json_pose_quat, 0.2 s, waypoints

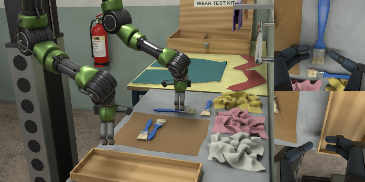R 303 -249 862, 0 0 -100, 27 -96 0, 28, tips 0 -23 129, 12 22 131, -12 22 131. L 456 179 822, 0 2 -100, -10 100 2, 44, tips 0 31 129, 12 -29 130, -12 -30 131. Base. Camera 749 -1179 1405, -32 88 -34, 94 33 -5
{"right": {"position": [0.303, -0.249, 0.862], "rotation": [0.000, -0.991, -0.134, -0.002], "gripper": 0.028, "thumb": [0.000, -0.023, 0.129], "index": [0.012, 0.022, 0.131], "middle": [-0.012, 0.022, 0.131]}, "left": {"position": [0.456, 0.179, 0.822], "rotation": [0.002, 0.048, -0.999, -0.009], "gripper": 0.044, "thumb": [0.000, 0.031, 0.129], "index": [0.012, -0.029, 0.130], "middle": [-0.012, -0.030, 0.131]}, "base": [0.000, 0.000, 0.000]}

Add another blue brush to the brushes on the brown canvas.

{"left": {"position": [0.457, 0.179, 0.807], "rotation": [0.002, 0.053, -0.999, -0.009]}}
